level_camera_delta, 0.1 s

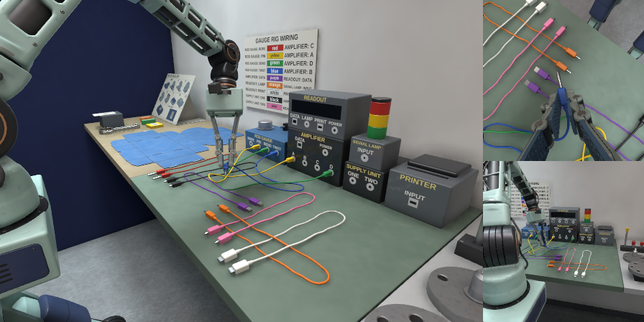R -47 250 692, 0 91 -41, -100 -1 -3, 12. Base. Camera 355, -1 35 94, 100 3 0

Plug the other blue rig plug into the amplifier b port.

R525499516501459499488
